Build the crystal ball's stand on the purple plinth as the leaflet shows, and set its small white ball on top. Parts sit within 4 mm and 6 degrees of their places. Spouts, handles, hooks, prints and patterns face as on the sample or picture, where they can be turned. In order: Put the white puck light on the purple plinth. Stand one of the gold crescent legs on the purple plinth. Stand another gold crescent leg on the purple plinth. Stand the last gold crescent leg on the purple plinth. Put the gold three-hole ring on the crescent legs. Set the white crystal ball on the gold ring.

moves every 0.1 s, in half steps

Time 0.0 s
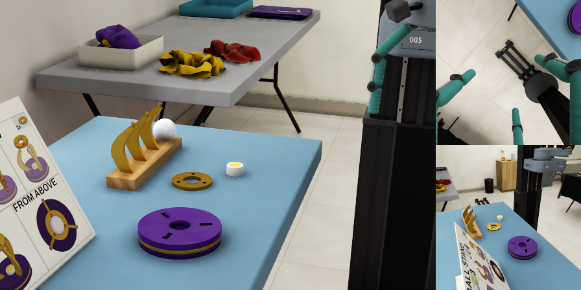C520 R578576487492600496405494531128e613491540

hold
B500500496
B500500485
B500500471
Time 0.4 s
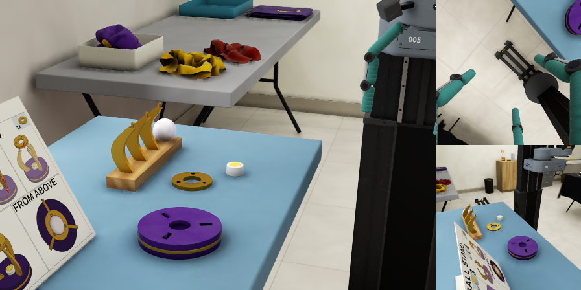C520 R574575488492600497406494534128e611491540

B500500457
B500500445
B500500436
B500500431
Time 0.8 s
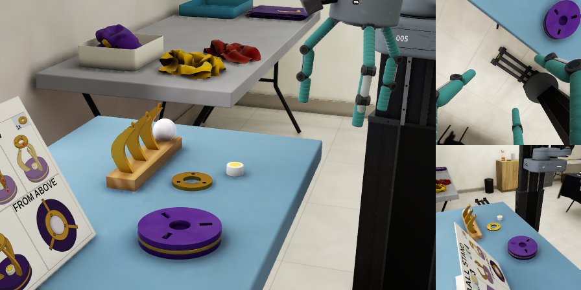C520 R552576497492600498412494548128e596491543

B500500429
B500500429
B500500432
B500500439
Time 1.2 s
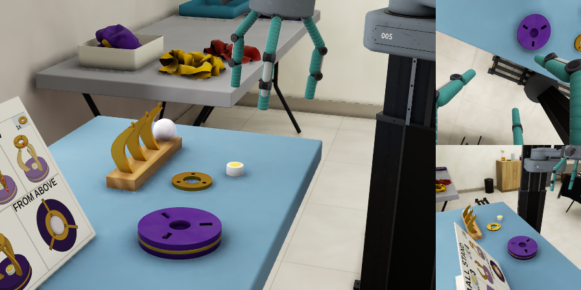C520 R524576515492600500425494565128e576491550

B500500449
B500500462
B500500475
B500500489
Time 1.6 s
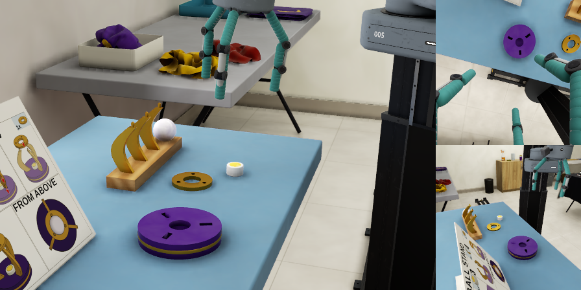C520 R509576528492600500434494575128e566491556

hold
hold
hold
hold
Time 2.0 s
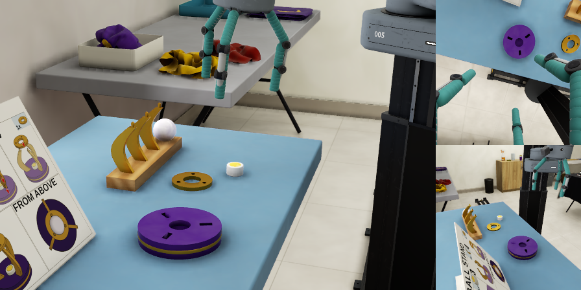C520 R509575528491600501434494574128e566491557

hold
R500504510500496500460
R502508522500488500460
R502516542502480499460
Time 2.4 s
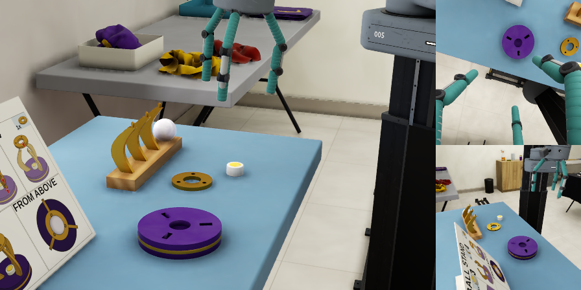C520 R509577531491600500429494570116e567490558

R501522560502472499460
R501528570502466499460
R502530574502464499460
R504530573502464499466
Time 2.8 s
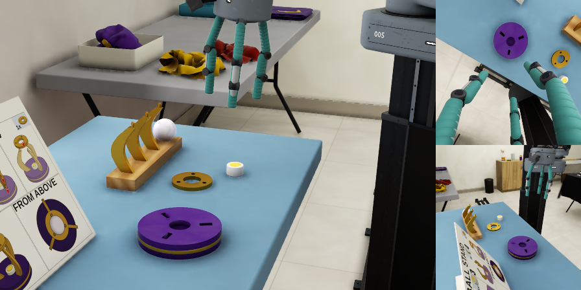C520 R510583547492600499413494550080e567489566

R504532573503466498500
R502532574504466499500
R501532573502464499500
R504532573502464499500
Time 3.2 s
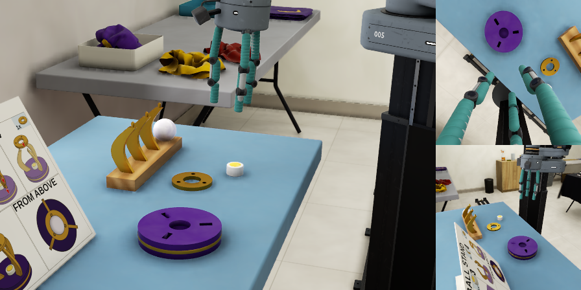C520 R511590563494600498403495524060e566488575

R502534574503464498500
R503536572504464499500
R501536573503464500500
R503536572502464499500e488518540
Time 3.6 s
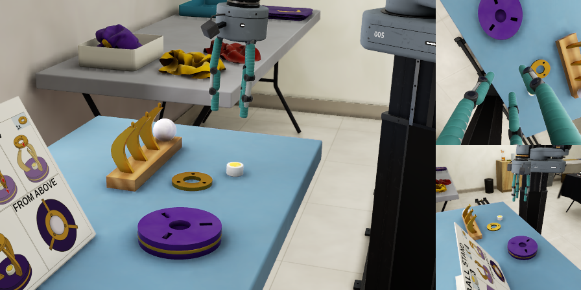C520 R511597577495600498400495500060e564489583

R504536573503464498500
R503538572503464498500
R501540570502464499500
R501540570502464499500
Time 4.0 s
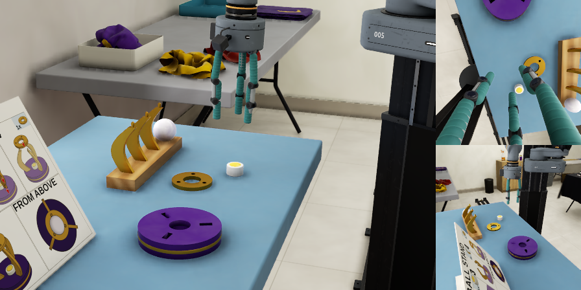C520 R512607594497600497405496469060e560494592

R504540570504464499500
R503542569503464500500
R503544566502464499500
R502546564503464498500
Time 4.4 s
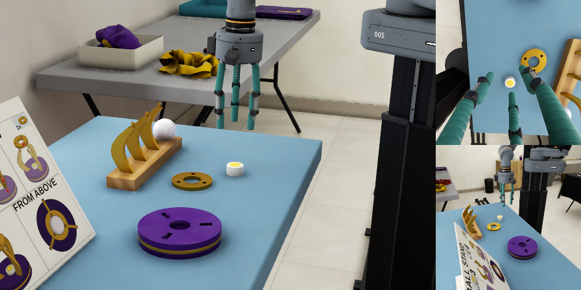C520 R513616609499600498417498444060e555499601

R501548563504464499500
R502552562503464500500
R501556557502464499500e485550537
R501558547502466499500
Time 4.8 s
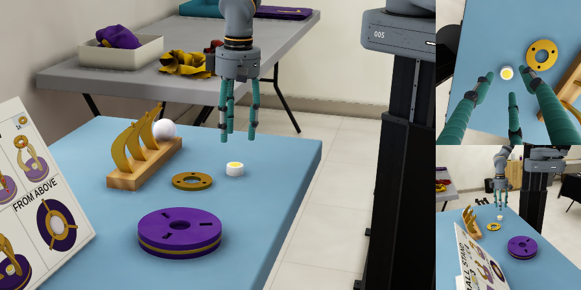C520 R513628622500600499435499424060e551509609

R501558534503470500500
R500544520503478500500
R501528507501486502500
R500514503501492502500
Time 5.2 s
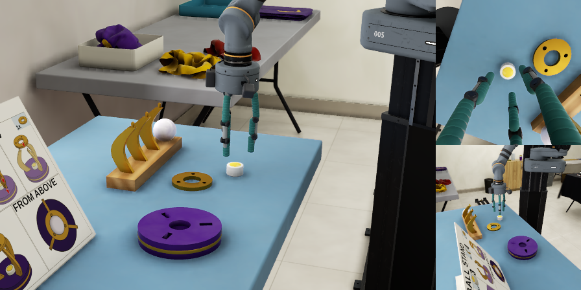C520 R513637626500600500447500415060e548517612

hold
hold
R500508497
R502520496
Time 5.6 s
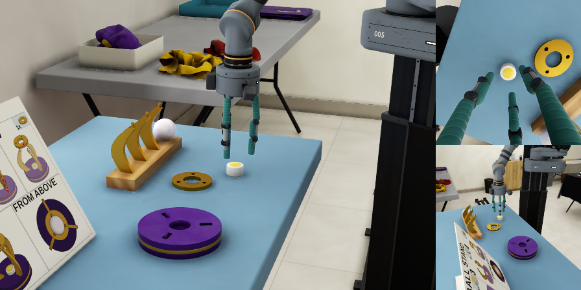C520 R514639626500600500448500414060e548518612

R502534496
R502542496
R500536497
R499524498
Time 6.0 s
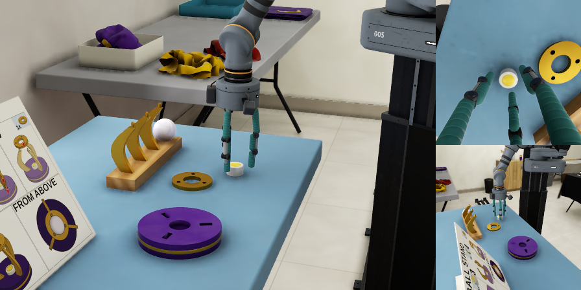C520 R514646625500600500448500414060e546524612

R500512500
hold
hold
R500500500500500500470
hold
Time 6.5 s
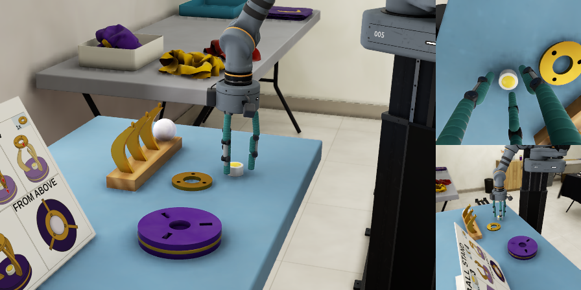C520 R514647625500600500448500415059e546525612

hold
hold
hold
hold
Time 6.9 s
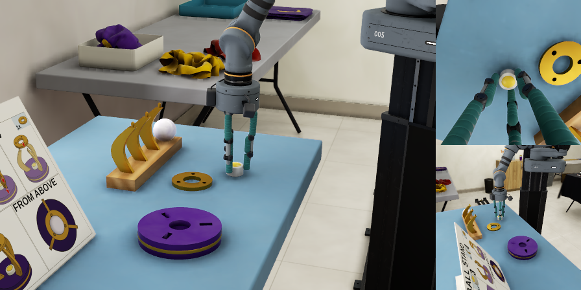C520 R514647625500600500448500415038e546525612

hold
hold
R500498500500500500490
hold
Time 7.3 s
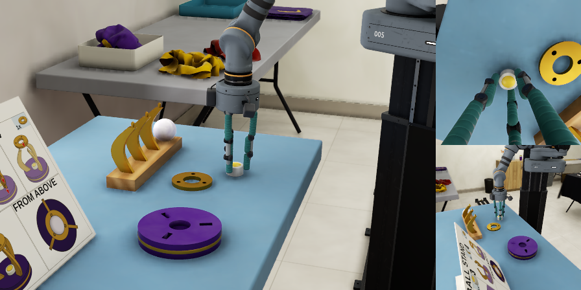C520 R514647625500600500448500415038e546525612

R500500500
hold
hold
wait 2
R500488500
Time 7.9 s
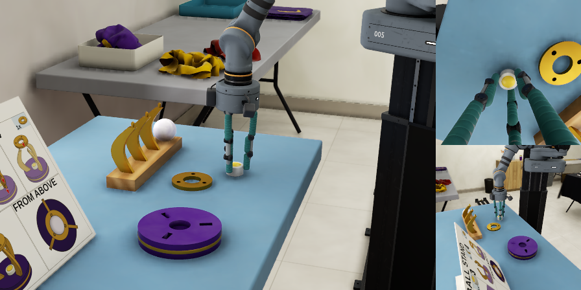C520 R514647625500600500448500415037e546525612

R498478494500496500500
R492474473500486500500
R485476448500476500500
R477480429500468500500
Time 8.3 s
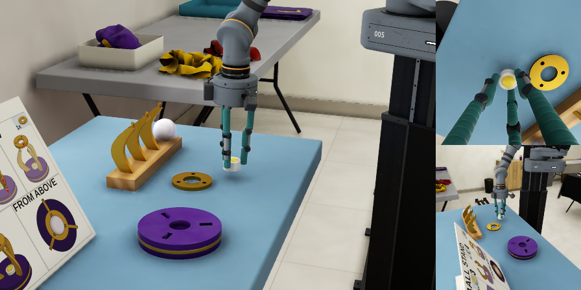C520 R511642617499600500460500408037e546521608

R473484417500464500500e495500445
R470486417500462500500
R472490415500462500500
R472492415500464500500
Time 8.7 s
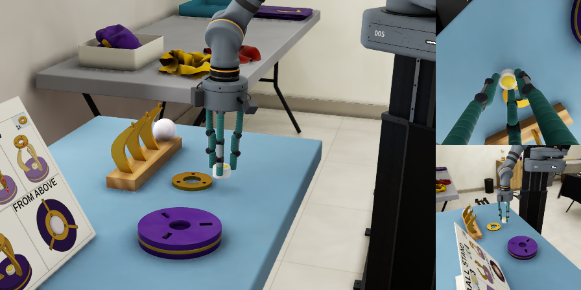C520 R505639599500600501488501401037e544520596

R471492414498464501500
R471494414498462501500
R472494415498462501500
R472494415498462501500
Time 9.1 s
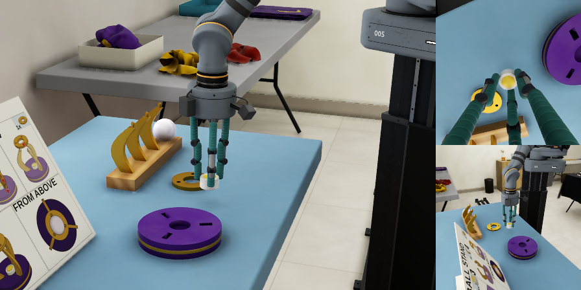C520 R499638580500600500517500401037e541522584

R471496414500462500500
R471496414501464502500
R472498415498464501500e490522452
R474498414498462501500
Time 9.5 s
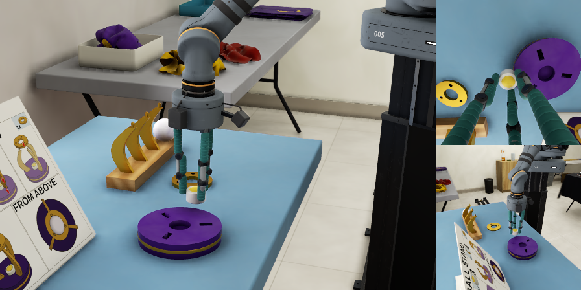C520 R492637561500600501544501410037e538525572

R472498415498462501500
R472502418498464501500
R475504426498468501500
R482504448498478501500
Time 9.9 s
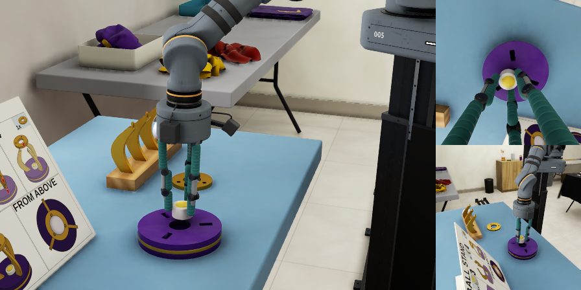C520 R487637546499600501564501423037e534530562

R488504469498486501500
R495504486
R498500494498498501500
R499500498
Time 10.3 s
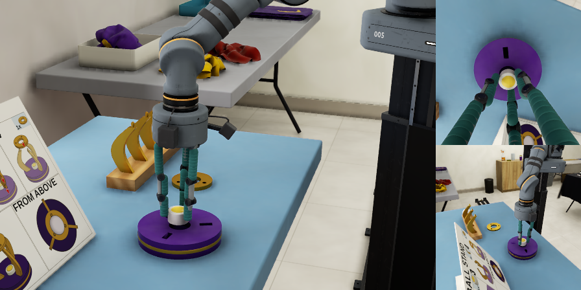C520 R486638542499600500569501427037e533532560

hold
hold
hold
R501504502
R504508502500500497500
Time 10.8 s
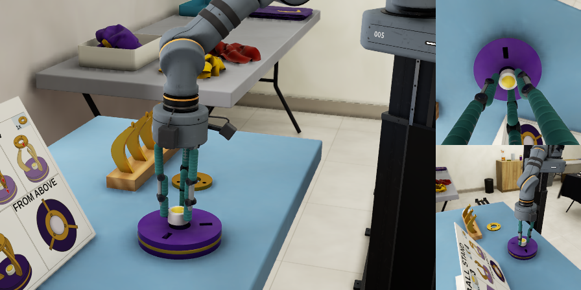C520 R486638542499600500569501427037e533532560

R502512503
R501512502
R502514499
R502514499
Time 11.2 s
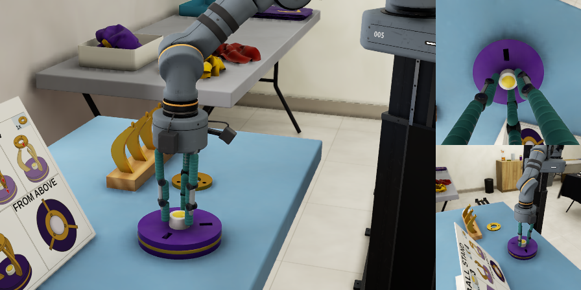C520 R486641542500600500569500427037e532534560

R500514500
R498510501
R498506501
hold
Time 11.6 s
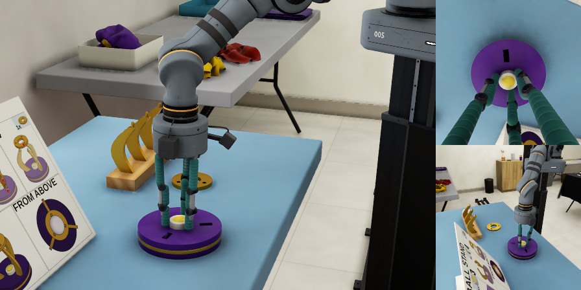C520 R486643542500600500569500427037e531536561

hold
R500502500500500500511
hold
hold
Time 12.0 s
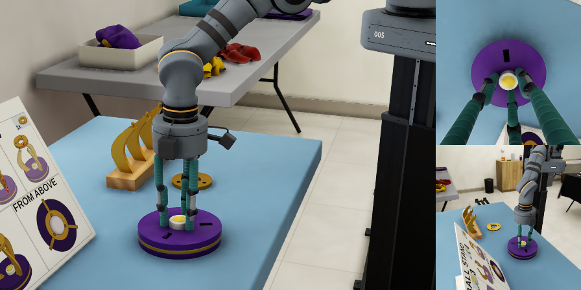C520 R486643542500600500569500427046e531536561

hold
R499492498
R499478498
R498460507504492505500
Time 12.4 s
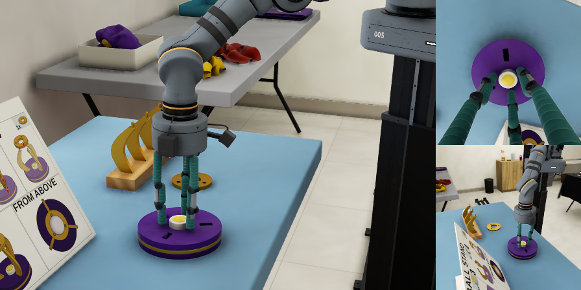C520 R486641542500600500569500427049e532534561

R497444522509480508500
R491434537514472512500
R483438554515468513500e529450511
R479446564515468513500
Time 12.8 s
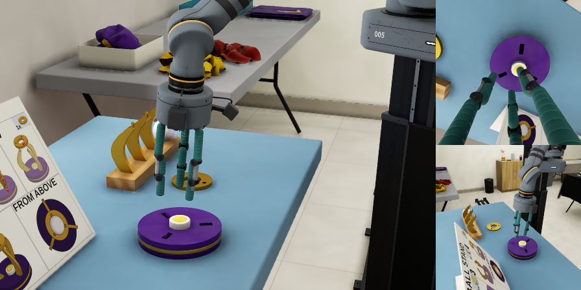C520 R484628549491599507581511442049e537522562

R478454573517468515500
R478458576518468514500
R476462577518468514500
R473466577517468515500
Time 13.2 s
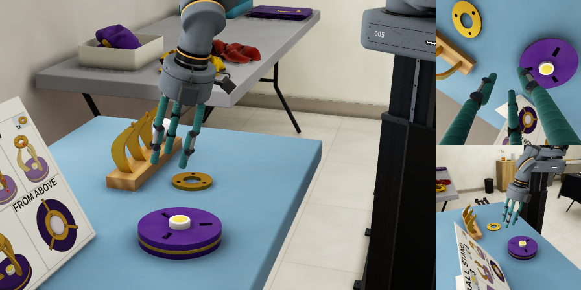C520 R479619566477596514590526466049e542513568

R476468577515468513500
R476470580517468512500
R475472578518468514500
R475474578517470515500
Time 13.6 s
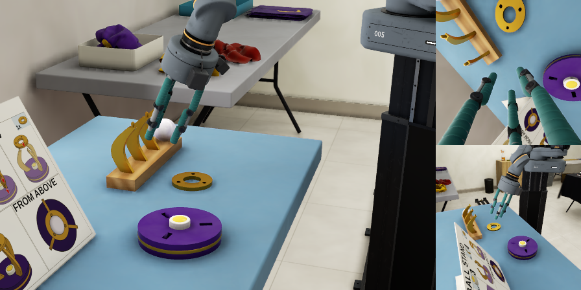C520 R473612583463591518592539493049e546507576

R473476579517470515500
R473478579515470513500
R475482575515470513500
R477488561511476511500
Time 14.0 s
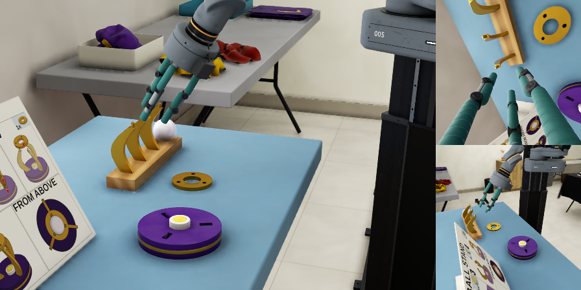C520 R468608598451586517587547516049e550506587

R484496541508484507500
R490500523505490504500
hold
hold
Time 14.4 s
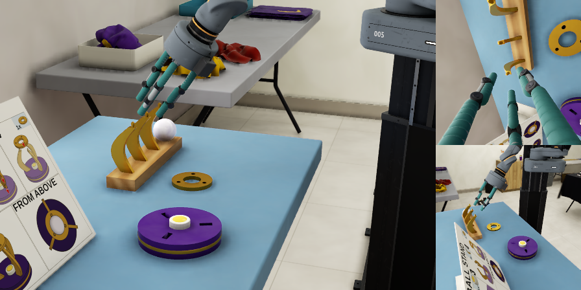C520 R465607606445582515582549529049e550506592

hold
hold
R494512502500502500500
R485528504
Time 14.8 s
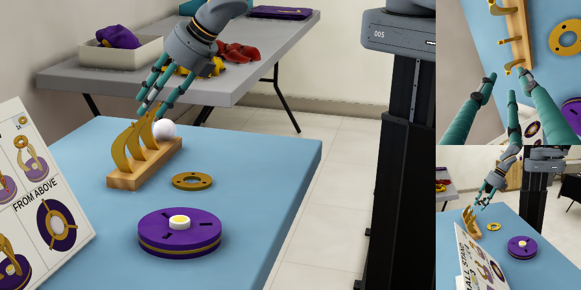C520 R465607606445582516582549529049e550507591

R472546507501502502500
R460560511
R455568514
R452570517
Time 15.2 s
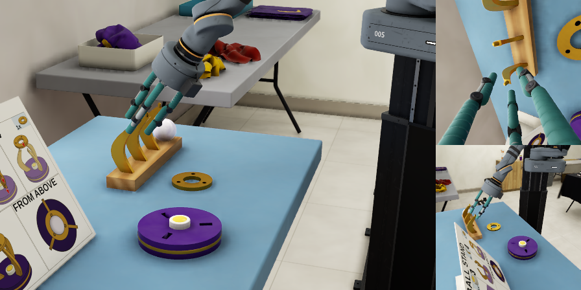C520 R459618608445582517582549528049e542520592

R457564513
R462554510
R472540507
R481526505
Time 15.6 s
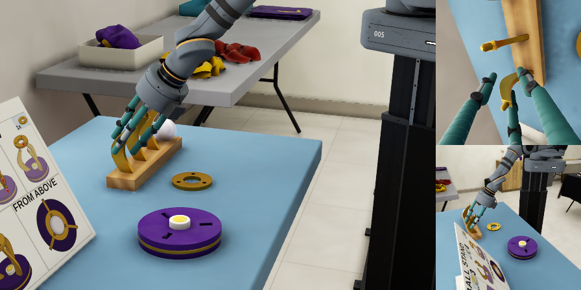C520 R449632611445582517583549528049e533532594

R491510502
R498502501
hold
R500500500500500500460
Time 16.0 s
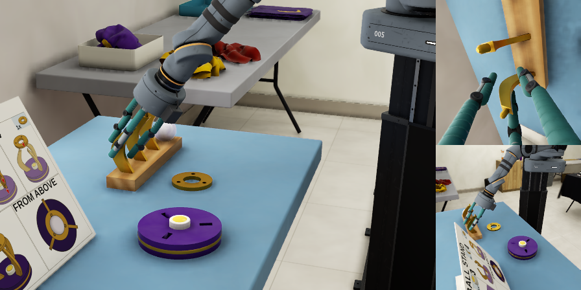C520 R448634611445582517582550528049e532533594

R500500500500500500460
R500500500500500500460
R500500500500500500460
R500500500500500500462
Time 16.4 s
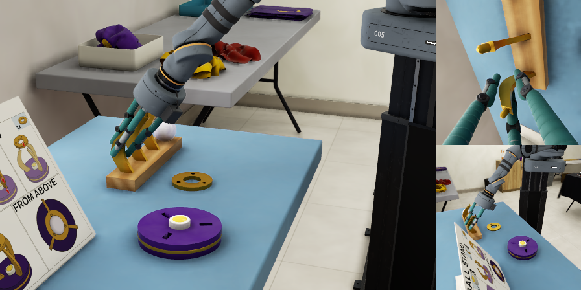C520 R448634611445582517582550528030e532533594

hold
hold
hold
hold
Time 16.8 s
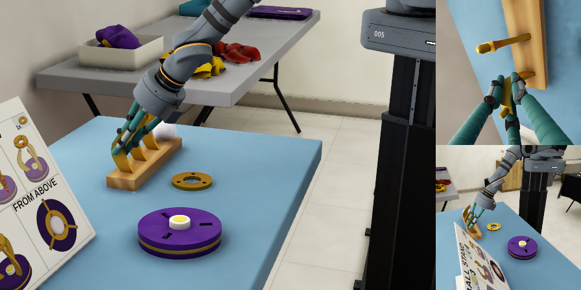C520 R448634611445582517582550528017e532533594

hold
hold
hold
R500486500
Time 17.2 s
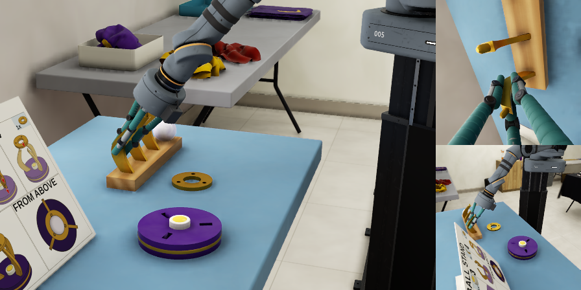C520 R448634611445582517582550528017e532533594

R500470500
R500460497
R502458493499496498500
R509468475499486498500
